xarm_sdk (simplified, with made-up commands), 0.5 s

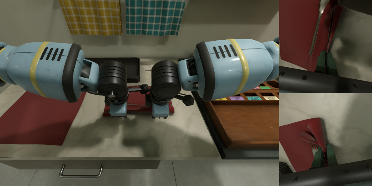R 513 -64 821, 26 0 -97, -97 0 -26, 10. L 516 66 821, 27 0 -96, -96 -1 -27, 5. Base. Head 0 45. Camera 227 0 1207, 71 0 -71, 0 -100 0
right.set_servo_cartesian([512.9, -64.0, 820.5, -165.1, -0.1, -90.1])
right.set_gripper_position(79)
left.set_servo_cartesian([515.8, 65.7, 820.8, -164.3, -0.3, -89.2])
left.set_gripper_position(36)
base.move(0.0, 0.0, 0.0)
head.move(0.1, 44.9)

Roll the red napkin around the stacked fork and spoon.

right.set_servo_cartesian([491.5, -65.1, 824.1, -175.2, 0.0, -89.9])
right.set_gripper_position(69)
left.set_servo_cartesian([492.7, 66.2, 823.8, -175.6, 0.3, -89.3])
left.set_gripper_position(42)
base.move(-0.1, 0.1, 0.0)
